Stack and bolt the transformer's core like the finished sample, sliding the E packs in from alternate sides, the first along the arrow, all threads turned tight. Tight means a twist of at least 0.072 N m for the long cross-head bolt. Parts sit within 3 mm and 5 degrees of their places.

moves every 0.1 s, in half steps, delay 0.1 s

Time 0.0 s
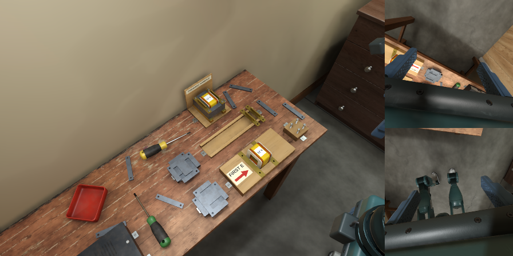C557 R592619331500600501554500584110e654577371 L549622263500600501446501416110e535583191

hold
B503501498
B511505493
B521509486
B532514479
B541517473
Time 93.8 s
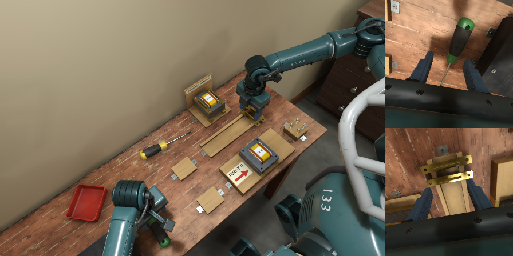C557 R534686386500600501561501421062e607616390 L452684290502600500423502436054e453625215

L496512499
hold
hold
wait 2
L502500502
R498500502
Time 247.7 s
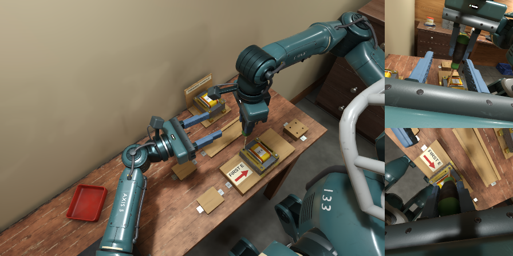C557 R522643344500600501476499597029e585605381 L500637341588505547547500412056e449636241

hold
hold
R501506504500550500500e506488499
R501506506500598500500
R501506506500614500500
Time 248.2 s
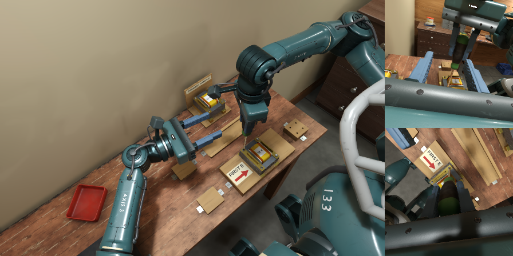C557 R522643344500600501500499600029e586603381 L500637341588505547547500412056e449636241

R503506506500616498500
R503506506500616498500e512476496
R504506503500616498500
R504508503500616498500
R506508501500616498500
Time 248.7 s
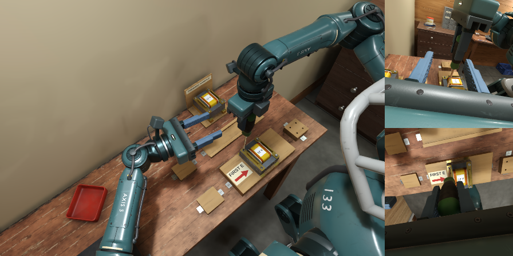C557 R522643346500600501588500547029e588597380 L500637341588505547547500412056e449636241

R506508501500616498500e513472492
R506508499500616498500
R506508497500616498500
R506508497500616500500
R503508496500618500500e508470487
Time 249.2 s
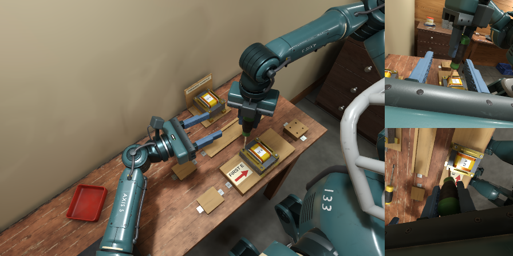C557 R524643346500600501583500445029e591589378 L500637341588505547547500412056e449636241

R501508496500612498500e506468483
R501508496500586498500
R502508498500558500500
R498500502500476500500
hold
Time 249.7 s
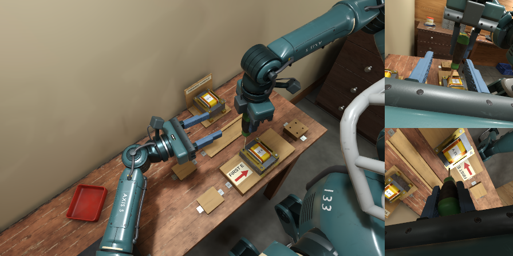C557 R525643345500600501527501404029e592585375 L500637341588505547547500412056e449636241

hold
hold
hold
R500490500500488500500
R500480500500474500500
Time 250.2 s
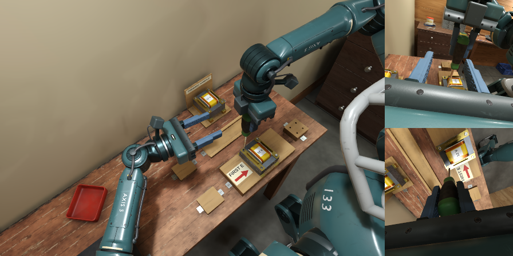C557 R524643345501600501543500410029e592586376 L500637341588505547547500412056e449636241

R502464500500448502500
R506454499500426502500e506498501
R512466496500412500500e505504505
R516466496500404500500e505508507
R523468493500400500500e510512511
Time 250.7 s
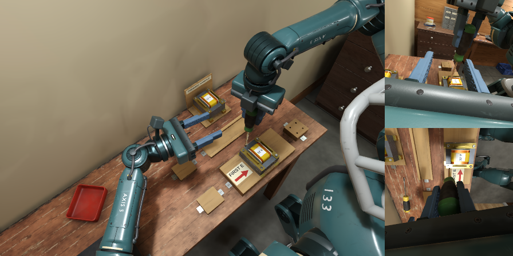C557 R526634345500600501588501453029e593587377 L500637341588505547547500412056e449636241

R529474492500398500500e512516513
R533480491500400500500e514518514
R535488489498400500500e514520514
R537496487498400498500e512522515
R539502489500400500500e519508509
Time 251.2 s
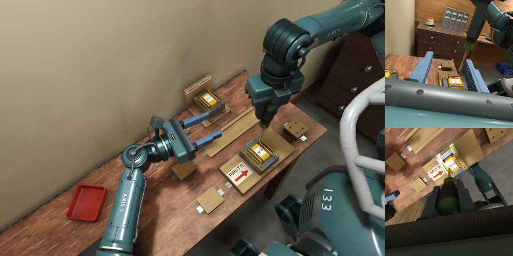C557 R534629342499600500589501545029e597592381 L500637341588505547547500412056e449636241

R537508489500400500500e524508511
R537514487500400500500e514522514
R531522490500400500500e515516510
R527528492500402498500e515516510
R521530493500408498500e504528512
